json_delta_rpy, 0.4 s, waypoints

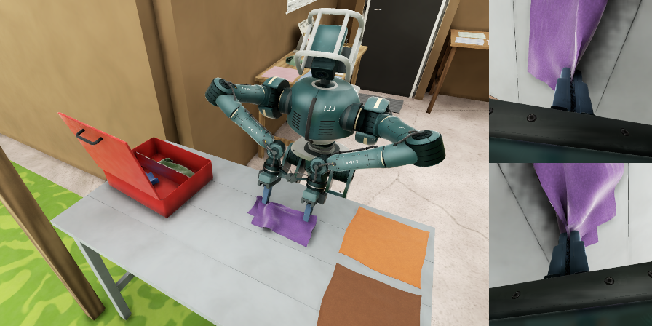R 410 -44 45, 34 0 -94, 94 2 34, 3. L 407 127 43, 33 0 -94, -94 -2 -33, 2. Base. Camera 1115 339 833, -66 -45 -60, -55 84 -2

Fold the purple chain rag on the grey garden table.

{"right": {"position": {"x": -31.6, "y": -1.8, "z": -21.1}, "rotation": {"roll": -0.4, "pitch": -7.9, "yaw": -0.1}, "grip": 0.12}, "left": {"position": {"x": -32.1, "y": 1.3, "z": -21.7}, "rotation": {"roll": 0.4, "pitch": -7.8, "yaw": -0.2}, "grip": 0.16}, "base": {"forward": 0.0, "left": -0.2, "turn_left": 0.0}}
